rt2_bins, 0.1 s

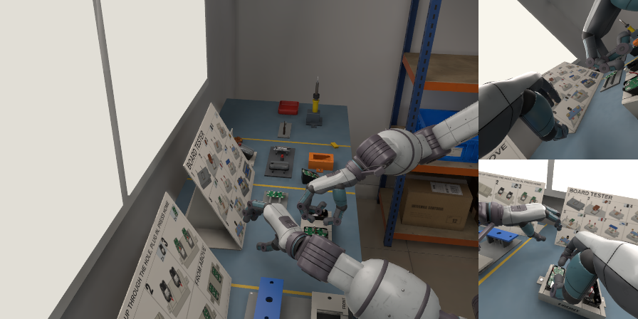R 673 37 872, 13 40 -91, 99 1 15, 11, tips 24 35 133, 26 78 135, 8 54 93. L 829 119 889, 59 -40 -70, -40 61 -68, 57, tips 21 -19 153, 30 -97 155, 5 -97 154. Base. Camera 709 1095 1660, 15 -86 -49, -99 -17 0

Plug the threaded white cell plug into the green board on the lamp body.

0 128 128 129 128 128 128 234 128 130 128 128 128 128 128 128 129 128 128 128 128 128 128 133 128 128 128 128 128 128 128 128 128 128 128 128
